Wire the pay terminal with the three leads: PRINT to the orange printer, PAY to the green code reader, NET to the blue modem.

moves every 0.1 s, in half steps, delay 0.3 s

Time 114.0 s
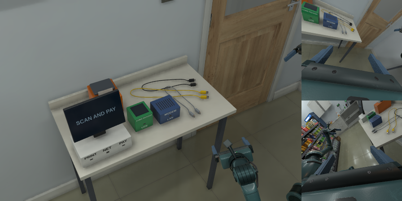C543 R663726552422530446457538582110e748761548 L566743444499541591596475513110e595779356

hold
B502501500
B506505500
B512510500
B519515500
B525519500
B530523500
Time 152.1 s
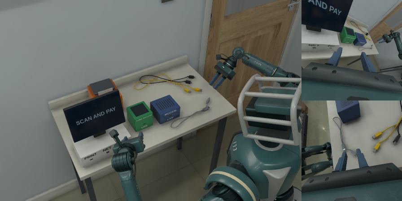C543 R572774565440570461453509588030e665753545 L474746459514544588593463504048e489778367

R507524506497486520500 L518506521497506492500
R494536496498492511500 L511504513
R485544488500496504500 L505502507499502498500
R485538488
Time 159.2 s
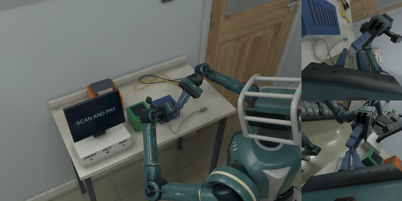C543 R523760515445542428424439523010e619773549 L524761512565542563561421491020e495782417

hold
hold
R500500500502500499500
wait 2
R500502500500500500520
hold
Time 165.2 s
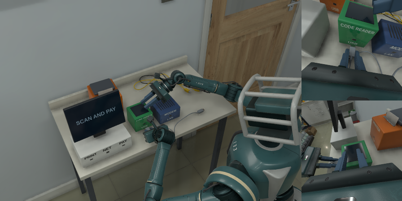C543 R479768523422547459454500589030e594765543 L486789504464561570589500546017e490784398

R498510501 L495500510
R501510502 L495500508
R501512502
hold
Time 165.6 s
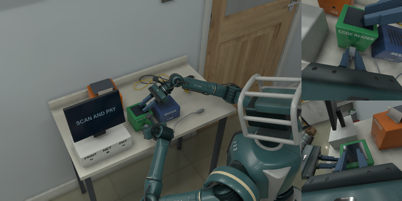C543 R478771522422547459453500589030e593766542 L484789508463561571589500546017e491783401

hold
L496502506
R501514502 L496502508
R500516500 L494502513
L491502516
L491502516
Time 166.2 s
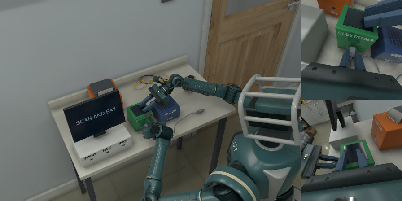C543 R478771522421546459454500589030e593767542 L484789508463561570589500546017e491783401

R500516500 L492502514
hold
hold
hold
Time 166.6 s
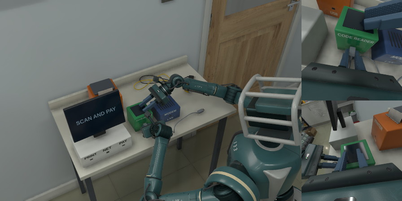C543 R478771522421546459454500589030e593767542 L483789509463561570589500546017e491783403

L498502507
R499514503 L500502504
R500512504 L501502502
R500510504 L502502499
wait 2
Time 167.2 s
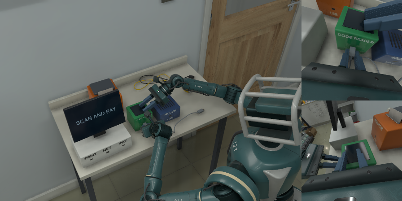C543 R478771522421546459454500589030e593767542 L483789510463561570589500546017e491783403

hold
L502502499500500500514
L502502499500500500513
hold
hold
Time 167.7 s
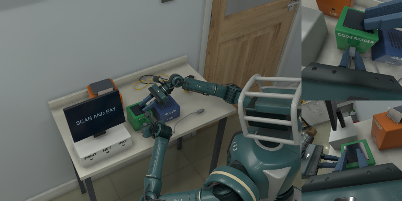C543 R478771522421546459454500589030e593767542 L483789510463560570589500546017e491783402

R501504502 L500496496
R501498502 L503490490
R506484504500500500500 L508476480
R512464508 L512462468
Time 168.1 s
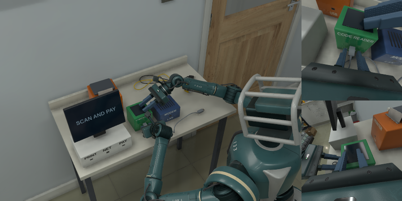C543 R478771522421546459454500589030e593767542 L483789509463560570589500546030e491783402

R522452513 L516448458
R532454516 L517440449
R544462526500506500500 L526444456504506500500
R554472536497512499500 L536460476509512501500
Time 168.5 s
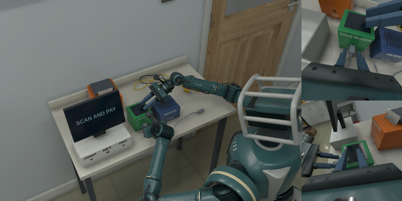C543 R480766524422546459454500589030e595764544 L485782504463560571589500546030e489781399

R562484545497516497500 L548480503514518503500
R568496552498520494500 L559498527518526504500
R571500555497524492500 L567508541522530502500
R570502555495526493500 L569510543525530504500
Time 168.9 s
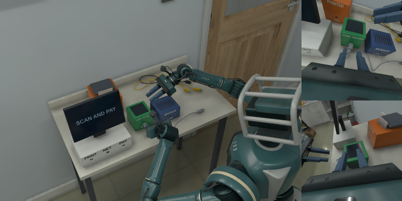C543 R490758530419547463459501591030e605762549 L492772497467556575591499541030e487779395

R570504555495526493500 L568510541525530504500
R571504555497524492500 L568510541523530504500e518528502
R572502556498524494500 L568510541523530504500e517524505
R572504556498526494500 L568510539523530504500e517522506
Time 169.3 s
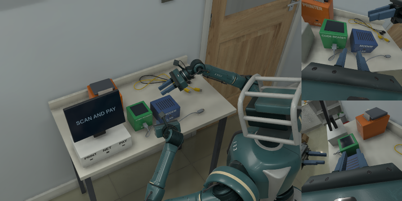C543 R505758542416550477477505597030e623760553 L506773505483542589598496520030e492787395

R571506555497526492500 L565508538518530502500e510512515
R573510552499526492500 L561506537508530504500e495490527
R573518552501526491500 L556504537496530506500e483466540
R573520552503526490500 L554500536488530507500e475444552
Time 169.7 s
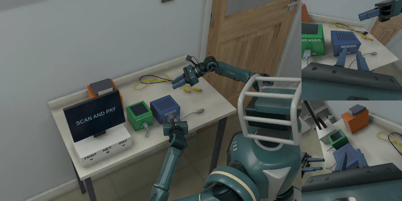C543 R521759554416553493496507600030e639757553 L521775514503526596600498497030e495791397

R574522551503526490500 L551498534481530507500e475434558
R574524551504528492500 L551498534479530508500
R574524549504528492500 L550498533478532510500
R574526549501528491500 L550500533478532510500
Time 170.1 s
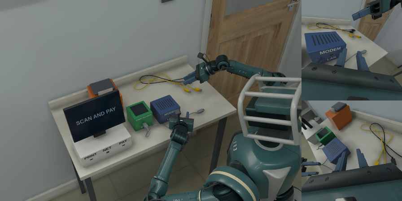C543 R537763565419558509516506599030e654753550 L533776522523531592597501475030e491781407

R570524546501526491500 L548502531479528508500
R565520542504522492500 L543510531483526506500
R547514529502516495500 L536522529487520505500
R526508518501510497500 L529536528492510503500
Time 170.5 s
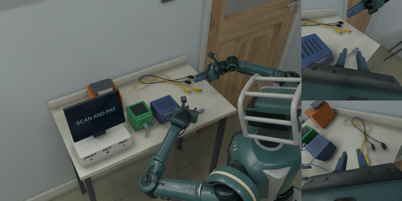C543 R553768576427563527537503593030e667748544 L544776529540547579588502453030e491769422

R511506507 L519540523496504501500
L512534515
L505520509
hold
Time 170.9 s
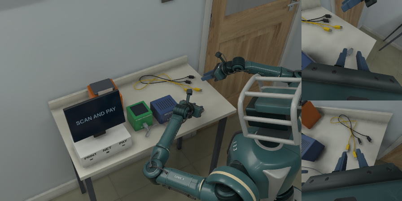C543 R562770581432564535546500589030e671745542 L552782535548554569582500443030e496768430

L501502502
L500500500
hold
hold
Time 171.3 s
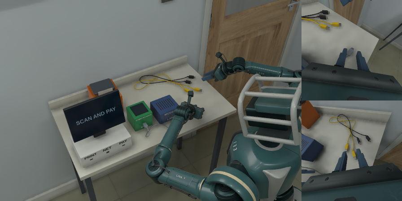C543 R562771581432564535546500589030e671745542 L553785537548555569582500443030e497769431

hold
L502508506500500500505
L506518511
L512528515
L514534516500498500500
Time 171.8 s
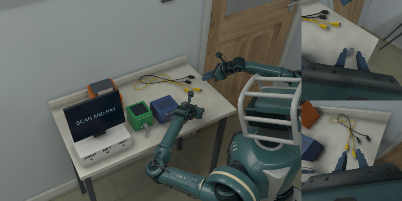C543 R562771581432564535546500589030e671745542 L553786537548555569582500443032e497770431

L509532514
L506524511
L505516507
L503510503
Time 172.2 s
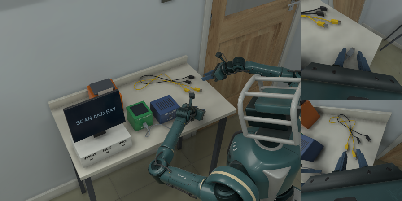C543 R562771581432564535546500589030e671745542 L555792540547555569582500443035e500772434

L501506502
hold
hold
L500498500502500499465
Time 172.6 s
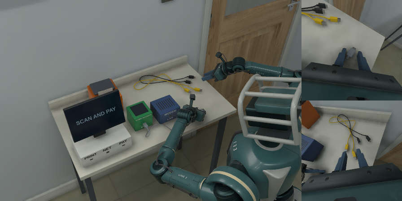C543 R562771581432564535546500589030e671745542 L556795541547555569582500443035e501774434

hold
hold
hold
hold
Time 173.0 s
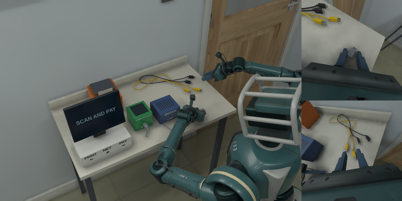C543 R562771581432564535546500589030e671745542 L556795541548554569582500443021e501774434

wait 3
L500488500
L497474499
L486458490502496499500
L473450478504490499500
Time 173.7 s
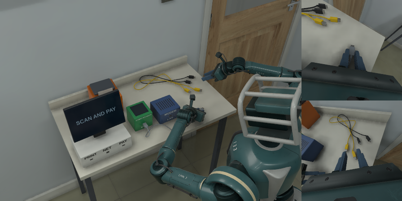C543 R562771581432564535546500589030e671745542 L556795541548554569582500443017e501774434

L452450462506484500500
L434456450508478499500
L425462442510474498500
L422464439512474498500
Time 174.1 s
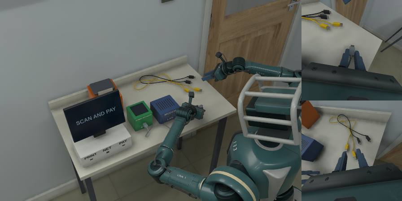C543 R562771581432564535546500589030e671745542 L552785538544552573585501448017e495770429

L422466439512474498500
L420466438512472498500
L420466438512472498500
L420464438510472498500e483496419
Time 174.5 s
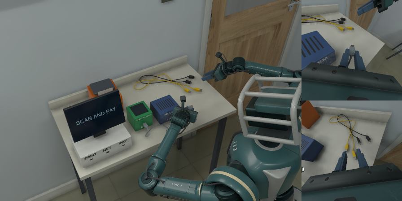C543 R562771581432564535546500589030e671745542 L535777526530546584594504465017e487771411

L420464438510474498500
L421466437510474498500
L423476437508472499500
L423488435506472498500
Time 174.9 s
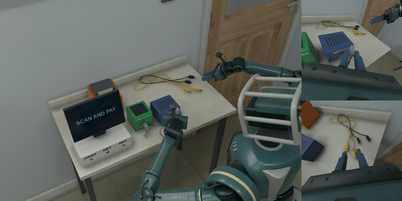C543 R562771581432564535546500589030e671745542 L518769512512538592599504486017e484772393

L424510432499472496500
L427528429490470495500e509488426
L429538428485470495500e510484430
L429544428485470495500e514484433
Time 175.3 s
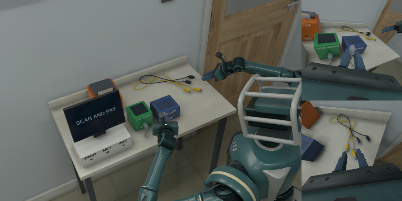C543 R562771581432564535546500589030e671745542 L501765498493533594600503506017e485772376

L429546428487470494500e517484436
L431546428485470495500e516480441
L432544431485472493500
L433542440487476494500
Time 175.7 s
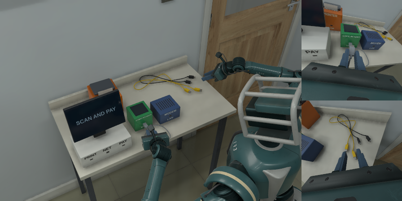C543 R562771581432564535546500589030e671745542 L485774482474543587596501528017e487768361

L438536459492482496500
L446528480495488498500
L459518494
L475510501
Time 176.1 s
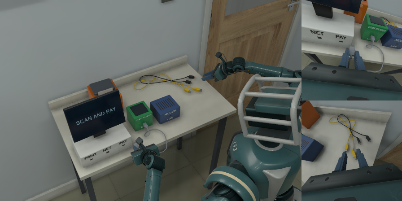C543 R562771581432564535546500589030e671745542 L470783468461552576589500546017e491765352

L488504502
L496500501500498500500
hold
hold
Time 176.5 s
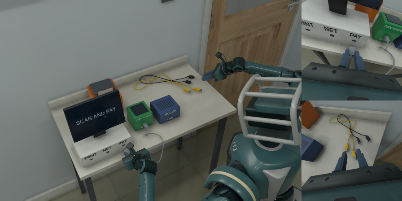C543 R562771581432564535546500589030e671745542 L462786467458553574587500549017e491765352

hold
L498500507
L497500516
L497500520
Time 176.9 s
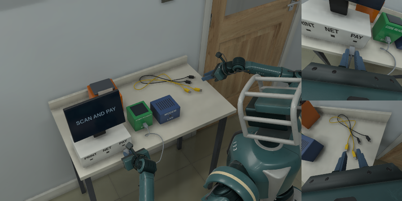C543 R562771581432564535546500589030e671745542 L462786467458553573587500550017e490765352

L497500520
L495500517
L494500513
L495500510
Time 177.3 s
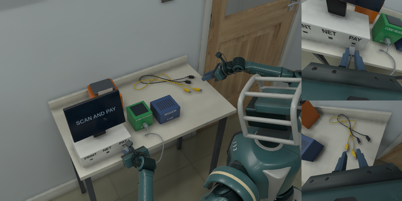C543 R562771581432564535546500589030e671745542 L462786471458553573587500550017e489767357

L496500508503500501500
hold
R501500502 L497500503
hold
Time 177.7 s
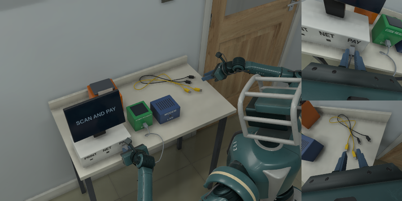C543 R562771581432564535546500589030e671745542 L461786473458553573587500550017e488769359

hold
L496500506
L495500508
L493500511
L490500514
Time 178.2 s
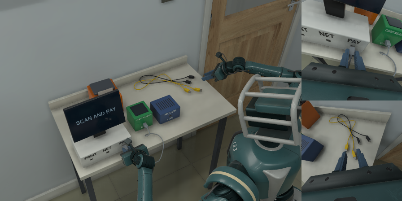C543 R562770581432564535546500589030e671745542 L461786473458553573587500550017e488769359

L490500514
L493500511
L493500511
hold
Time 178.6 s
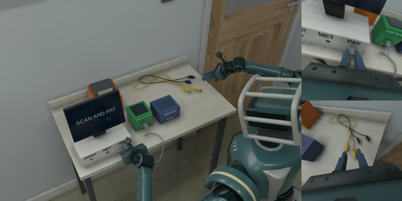C543 R562770581432564535546500589030e671745542 L460786474458553573587500550017e488769360

L492500512
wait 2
L495500508
L498500505
L499500503
L500500500
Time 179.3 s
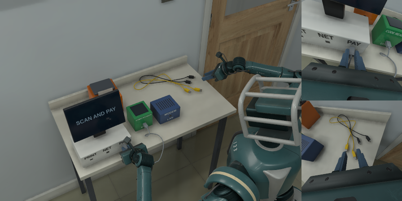C543 R562770581432564535546500589030e671745542 L460786474458554573587500550017e488769360

L502500499
hold
hold
L502500499500500500515
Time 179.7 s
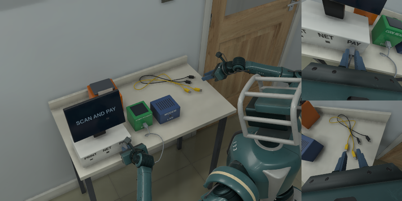C543 R562771582432564535546500589030e671745542 L460786474458553574587500550017e488769360

L501500497500500500513
hold
hold
L501496497
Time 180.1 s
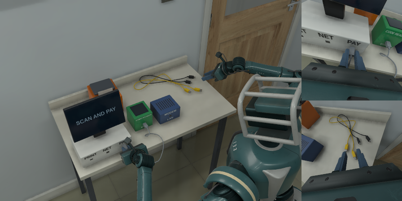C543 R562771581432564535546500589030e671745542 L460786474458553574587500550025e488769359

L505490492
R503500501499500498500 L512478481
R505502502 L518462468
R508506505498500494500 L525448459500500500505
